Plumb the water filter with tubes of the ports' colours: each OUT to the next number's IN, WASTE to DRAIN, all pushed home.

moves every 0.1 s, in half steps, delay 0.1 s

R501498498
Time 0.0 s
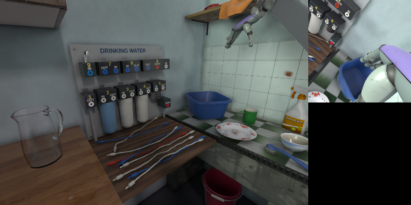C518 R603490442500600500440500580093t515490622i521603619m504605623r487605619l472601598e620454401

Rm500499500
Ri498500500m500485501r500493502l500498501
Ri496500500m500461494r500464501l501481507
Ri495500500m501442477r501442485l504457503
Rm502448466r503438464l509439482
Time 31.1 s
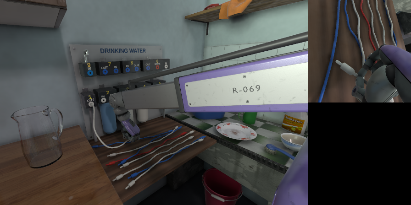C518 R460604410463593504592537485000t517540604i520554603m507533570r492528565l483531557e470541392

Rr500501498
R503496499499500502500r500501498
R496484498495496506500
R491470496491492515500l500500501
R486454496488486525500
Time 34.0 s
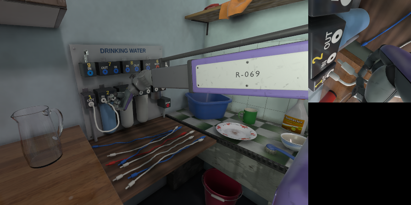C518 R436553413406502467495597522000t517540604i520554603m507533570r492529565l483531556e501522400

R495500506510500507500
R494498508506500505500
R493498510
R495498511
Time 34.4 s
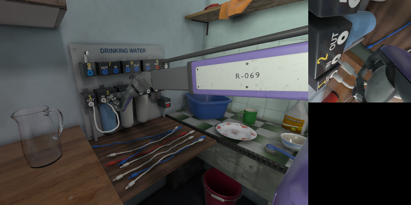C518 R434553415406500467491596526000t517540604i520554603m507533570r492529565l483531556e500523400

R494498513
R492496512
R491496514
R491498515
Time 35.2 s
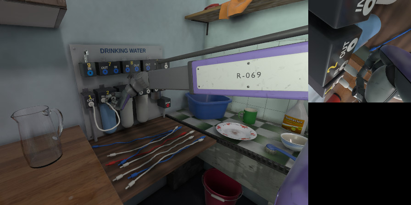C518 R432553418406500467491596526000t517540603i520554603m507533570r492529565l483531556e497524405

hold
hold
hold
R495500511
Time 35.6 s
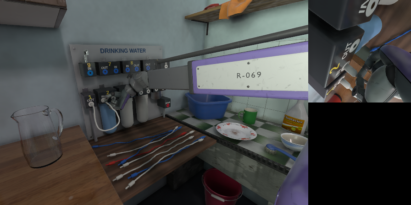C518 R431553419405500467491596526000t517540603i520553603m507533570r492529565l483531556e497524405

R496500509
R497500505
R501500503
R503498499
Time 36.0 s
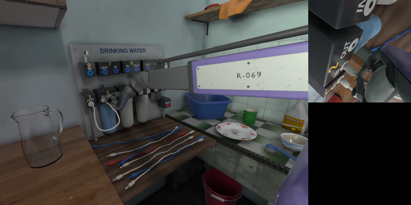C518 R432553418405500468491596526000t517540604i520553603m507533570r492529565l483531556e497524404

R503498499
hold
R502498501
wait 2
Rr500500498
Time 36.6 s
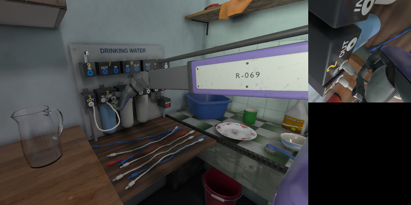C518 R432553418406500467491596526000t517540604i520554603m507533570r492529564l483531556e498523404

Rt503519485i504483484m500500502r500500501l500500502
Rt502507495i501496495m500501507r500500503l500500508
Rt500492500i498510501m500502510r499502510l500501508
Rt500489500i498513502m500503513r499501508l500500508
Rt500487501i498514503
Ri499508502r500501503l500500503
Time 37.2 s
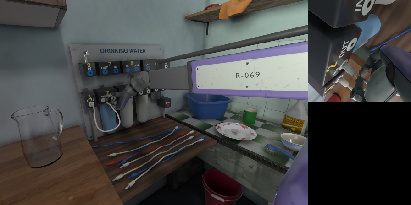C518 R432553418406500467491596526002t518532603i518563604m507535582r491530574l483531565e498523404

R503498499t500497501i500502501m500501503r500501503l500501502
Ri500499500r500501503l500501502
Rt500501500l500501504
hold
R514498502
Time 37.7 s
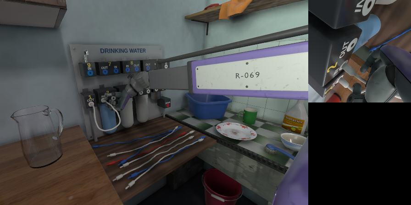C518 R432553418406500467491596526009t518528604i518568605m507536586r491531578l482532569e498523404

R532498508
R544506514508500497500
R548520516518498491500
R547538509527496484500
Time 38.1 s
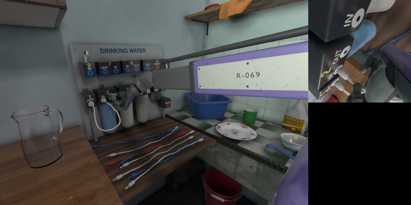C518 R440555421406505467494595532009t518528604i518568605m507536586r491531578l482532570e504524404

R539550501537496478500
R533558491542494476500
R527560484543492474500
R524558478543490474500
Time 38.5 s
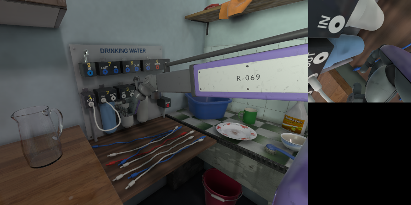C518 R447568420410529467506582557009t518528604i518568605m507536586r491531578l482532570e506528397

R519556474545488475500
R517556468545486475500
R514552465542486476500
R511550463541484475500
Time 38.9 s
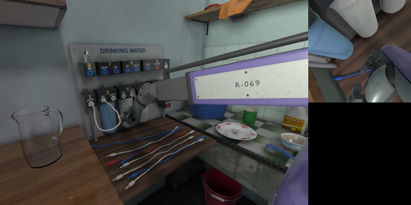C518 R451581414421554472512558580009t518528604i518568605m507536586r491531578l482532570e504534384

R507550461540482472500
R504550460540482470500
R500548458538480471500
R497548459536480471500
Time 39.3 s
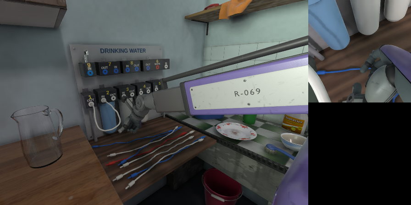C518 R452592406437575481509531595009t518528604i518567605m507536586r491531578l482532570e500540371

R495550460535480468500
R492546465533480467500
R489540471528482469500
R490536480523486475500
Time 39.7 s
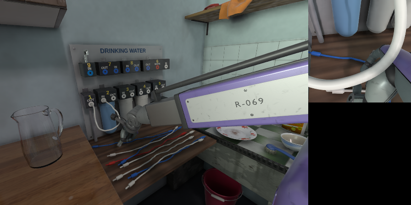C518 R451603399458590493499507600009t518528604i518567605m507536586r491531578l482532570e494548360

R493528488516492481500
R496518494510496487500
hold
hold
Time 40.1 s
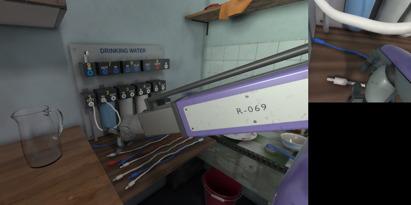C518 R449607398467594500495499600009t518528604i518567605m507536586r491531578l482532570e489552356

hold
R499512502498500504500t499502500i500497500
R496528503497498505500t500504500i501495499
R495534502497498507500t500504500
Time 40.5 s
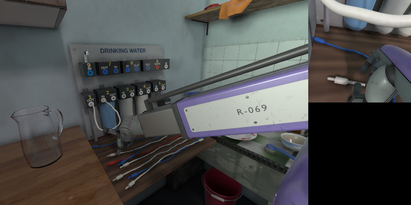C518 R449610398465594498495500600006t517529604i518565605m507536586r491531578l482532570e490554357

R493532501497500505500t500501500i500499500
R493526501498500504500t500503498i500495498m500500499r500500498l500500499
R494520499t500499500i500499500m499500501r500500499l500500501
R498510499t500501500
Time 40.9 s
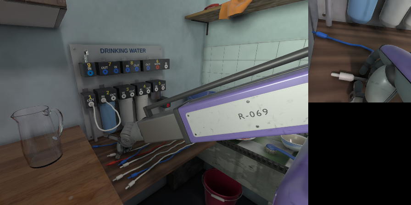C518 R447616398463593497495501600001t518533603i519561604m507536586r491531578l482532569e489560358

hold
Rt500501500i500502501
Rt500501501
Ri499502501
Rt500503501i500497500
Rt500505500i500496499
Ri501495499
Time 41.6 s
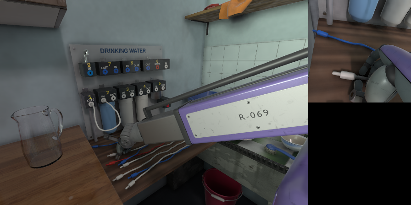C518 R447616398463593497495501600000t518535604i519560604m506536587r491531578l482532570e489560358

Ri501495499
Ri501496499
Rt499502500i500495499
Rt499503500
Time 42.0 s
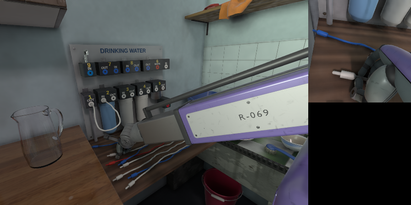C518 R447616398463593497495501600000t518538604i519556604m506536587r491531578l482532570e489560358

Rt499504500i500495498
Rt500503497i501495496m500500499
Rt501513491i503486489m501499497r500499496l501500498
Rt502521484i505480482m501498496l501499496
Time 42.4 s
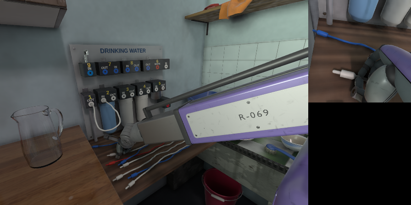C518 R447617398463593497495501600000t518539603i519555604m506536586r491531578l482532570e489560358

Rt502522484i505480482m500498496r500499496l502499496
Rt502517488i504483486m500498496r500499496l502500496
Rt501513492i503487490m500498496r500499496l502500496
R504492497t500510494i502489492m500499496r500499496l501499496
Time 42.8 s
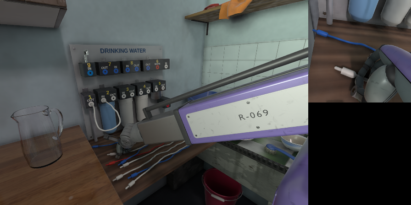C518 R447617398463593497494501600000t519540603i519555604m507533581r492530573l484531564e489560358

R508480497m500499496r500499496l500499496
R517464492m500499496r500499496l500499496
R529452489499502502500i502488491m500499496r500499496
R536450490496506503500m500499496r500499496l501500498
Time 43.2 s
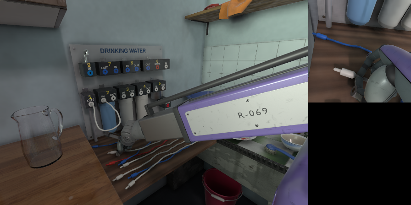C518 R450610397462593497495501600000t519539603i520555604m507532576r492529569l483530559e492555356

R530458497489510506500m500499496r500500496
R521474499489512506500m500500497r500500496l500501499
R509488500m500500497l500501499
R503496499497502501500m500501498r500500497
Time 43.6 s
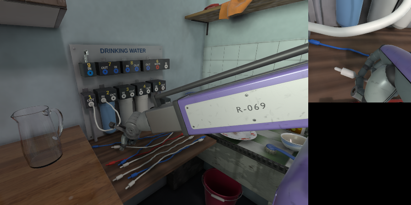C518 R454605396459591494502507600000t518539603i519555604m507532572r492528566l483531557e496549356

R502498501m500501498
Rr500501498
hold
R504494502499502502500
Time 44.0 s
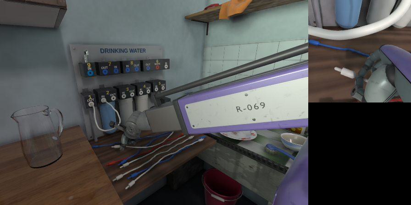C518 R454605396459591494501508600000t518539603i519555604m507532570r492529564l483531556e496549357

R509486504491510505500
R515476511485518508500
R517468517477524511500
R517464521472528513500
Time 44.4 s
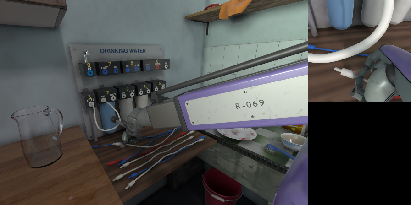C518 R456601398454588490512518598000t518539603i519555604m507532570r492529564l483531556e497544360

R516462527467532518500
R513462528466532520500
R511460529464532521500t501513492i503486490
R509458528464532521500t501511493i503488491
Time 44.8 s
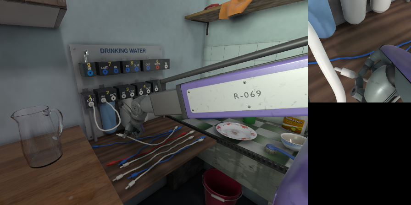C518 R458592403439577482529543585000t518539603i519555604m507532570r492529564l483531556e500536370

R508458530464530521500
R506456529461530522500t501512492i503487490
R502456528461528522500t501513492i503486490
R501454525462526524500t501511494i503488492
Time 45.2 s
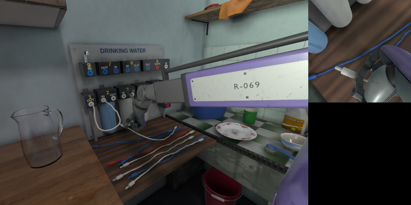C518 R458583409424561478537569562000t518539603i519555604m507532570r492529564l483531556e503530381

R500452524461524526500t501512493i503487491
R497448525461522526500
R493446523461520526500t501514490i503485488
R488442521460518528500t501515490
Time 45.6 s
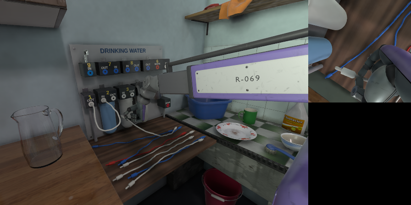C518 R456572414411539478531589534000t518539603i519555604m507532570r492529564l483531556e508524392

R486438520462516529500t501514490
R481434517464512529500t502517488i504483486
R476436518468510527500t502519486i504481484
R474446519475506521500t502521484i505480482
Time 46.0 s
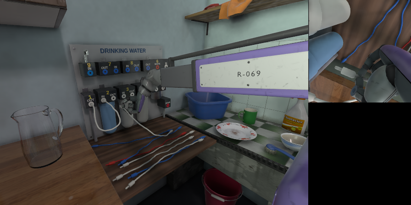C518 R452558418403515480514599507000t519540603i519555604m507532570r492529564l483531556e510520401

R475462521t503523482i506478480
R478476518496500505500
R489488510499500502500t503522483i506479481
Rt502518487i505482485m500500499r500500498l501500500
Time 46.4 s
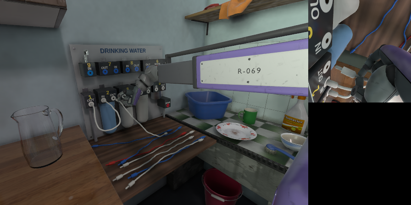C518 R447553422402509480509600501000t519540603i519555604m507532570r492529564l483531556e507518407

R503498499t501514491i503485489m500499498r500499497l500500499
Rt501511493i503488491
Rm501500500r499500498
Rm500501501l501500501
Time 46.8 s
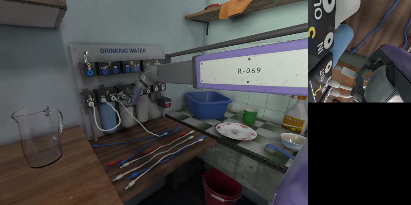C518 R447553422402509480509600501000t518539604i519555604m507532568r492528562l483531555e507518406

Rr500501500l501500502
hold
R499498502504500502500
R496498505507498503500
R492498507508496506500
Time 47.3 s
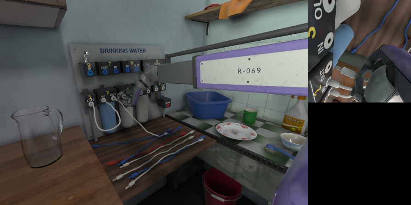C518 R446553422402509480509600503000t518539604i519555604m507533570r492529564l483531556e507518406

R491498509506496505500
R491498509
R493498510502500501500
R493498510
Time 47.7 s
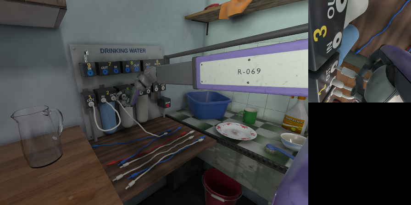C518 R444553424403507478506600507000t518539604i519555604m507533570r493529564l483531556e505519408

R492498512
R491498514
R491498515t501514491i503486489
R489498515t502516489i504484487
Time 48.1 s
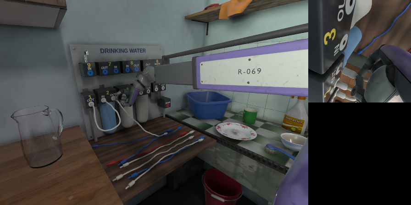C518 R443553426403507478506600507000t518539603i519555604m507533570r493529564l483531556e504519411

R488498516t502518487i504482485
R490500517t503520485i505481483
Ri505481484r499500499
Rt503519487i504482485m500500501r499500500l501500502
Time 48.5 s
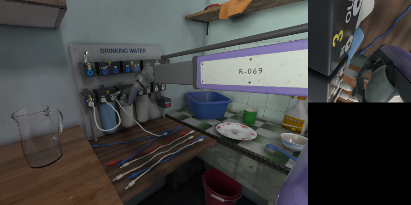C518 R442553428403507479506600507000t517540603i519555603m507533570r493529564l483531556e503519412

Rt504519486i505482484m500500502
Rt504520486i505481484
R494500508t504520485i505481483
R495500506t504521485i505480483
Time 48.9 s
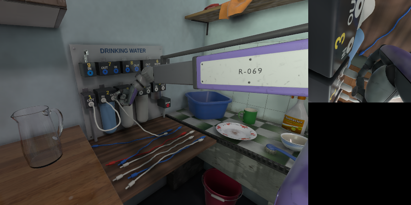C518 R442553428403507479506600507000t517540603i519555603m507532571r492529565l483531557e503519412

R502498501t504521484i505480482l500500501
R507498494t504522483
Ri505479481m500500499
Rr500500498
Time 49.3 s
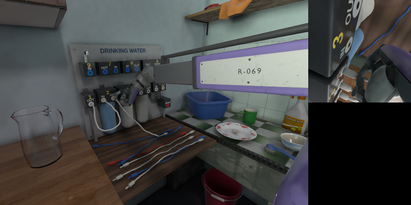C518 R442553427403507479506600507000t517540603i519555603m507532571r492529565l483531557e503519411

Rt503518487i504482485m500500498l501500499
Rt502514491i503485489m500499498r500499497l501500498
Rt502511494i503489492
Rt502511493m500500499r500500498l501500500
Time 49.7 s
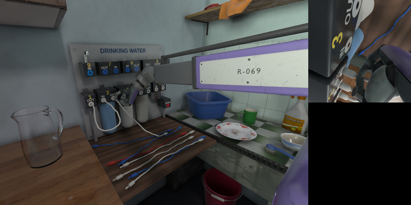C518 R442553427403507478506600507000t517540603i520555604m507532569r492528563l483531555e503519411

hold
R504498497m500501501r500501500l501500502
hold
Ri503488491
R502498496t502514491i503486489
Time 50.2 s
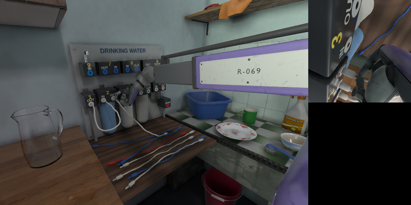C518 R442553427403507478506600507000t517540603i519555604m507532570r492529563l483531556e504519411

Rt503516489i504484487
Rt503518487i504483485l500500501
R504498497t502514490i503486489m500500502r499500501l500500502
Rt501503497i500498496m500500506r499501507l500501508
Rt500492501i498510501m500501512r499500509l500500510
Rt500489502i498513502m500502509r499502510l500501508
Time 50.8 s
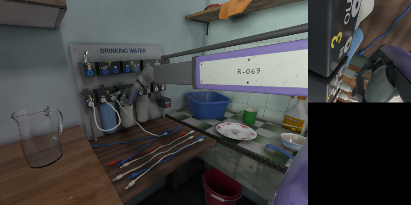C518 R442553427403507478506600507000t518538603i519556603m507533576r492529570l482531562e504519411

Rt500487503i498514503m499502506r500502507
Rt500493501i499506501m499501503l500501502
Rt500498499m499501503r500501503l500501505
Ri500499500m500501503
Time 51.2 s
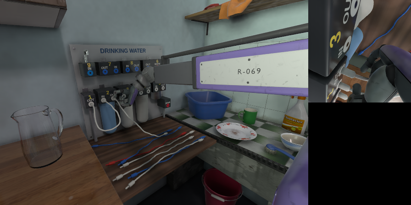C518 R442553427403507478506600507010t518527605i517568605m506534582r492531577l482532567e504519411

Rm500501503
Rm500501503
R514496502m500501503
R533496505m500501502
R553502509497502492500
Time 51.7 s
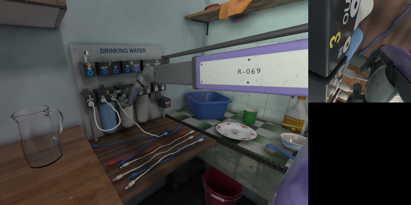C518 R444553427403507478506600507009t517528604i517568605m506536586r491532579l482532570e506519411

R564510510491504481500
R569524508484508468500
R572538507481510460500
R571546505481514456500
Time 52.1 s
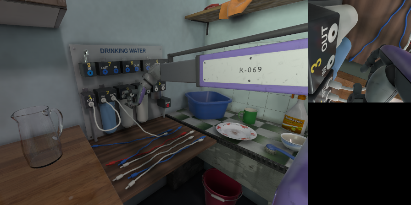C518 R457557429404521481522598499009t517528604i517568605m506536587r491532579l482532570e512517414

R569548504483516452500
R567550503485518451500
R566550505487518452500
R565550504490520451500
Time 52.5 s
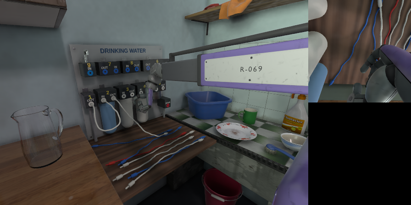C518 R471568430414549488550585484009t517528604i517568605m506536587r491532579l482532570e512517416

R563552503492522452500
R561552502494522451500
R560552504497522450500
R560552504501524452500
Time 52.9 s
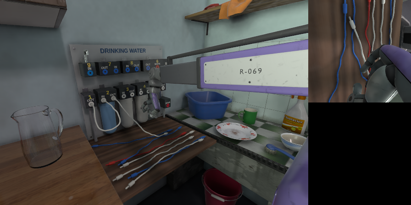C518 R485580432433574496572563470009t517528604i517568605m506536587r491532579l482532570e509522416

R558554503502526453500
R556554502505526452500
R556554504508526451500
R551552504511524454500
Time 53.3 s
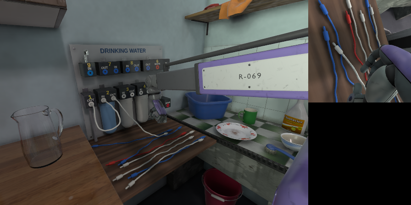C518 R498592433462592507582538458009t517528604i517568605m506536587r491532579l482532570e504532416

R542550504511520459500
R531544504511516468500
R521534503509514476500
R513520501505508485500
